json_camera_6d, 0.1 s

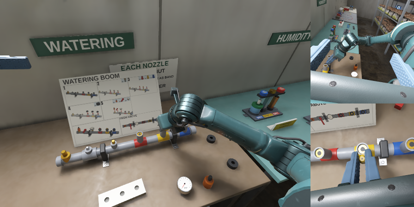R 42 86 569, -22 35 91, 92 -23 31, 11. L -228 -37 214, 98 -7 20, 20 59 -78, 110. Base. Camera 549, 0 -80 -60
{"right": {"position": [0.042, 0.086, 0.569], "rotation": [-0.323, -0.906, 0.274, 0.920, -0.233, 0.314], "gripper": 0.011}, "left": {"position": [-0.228, -0.037, 0.214], "rotation": [0.068, -0.804, -0.590, 0.202, 0.590, -0.781], "gripper": 0.110}, "base": [0.000, 0.000, 0.000]}

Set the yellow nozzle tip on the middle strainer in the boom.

{"right": {"position": [0.036, 0.081, 0.582], "rotation": [-0.323, -0.906, 0.275, 0.921, -0.233, 0.313], "gripper": 0.009}, "left": {"position": [-0.228, -0.037, 0.214], "rotation": [0.068, -0.804, -0.590, 0.202, 0.590, -0.781], "gripper": 0.110}, "base": [0.000, 0.000, 0.000]}
